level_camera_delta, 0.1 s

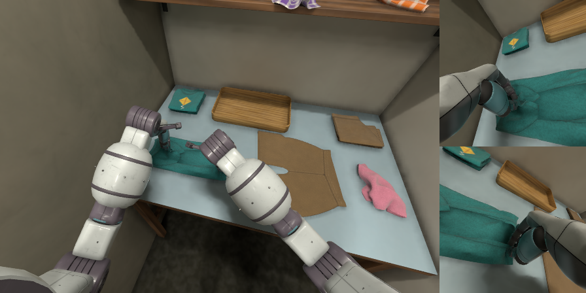R 13 683 446, -6 99 -12, 44 14 89, 0, tips 22 50 150, 30 69 152, 6 71 153. L -230 655 536, 3 99 -10, 22 -10 -97, 0, tips 23 -51 151, 30 -69 154, 6 -68 152. Base. Camera 1529, 0 78 63, 100 0 0

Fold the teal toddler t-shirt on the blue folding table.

R501502502499500501500t501502499i500498499m500500500 L500500517499497500500t500489496i500511496m500500499 B500500500
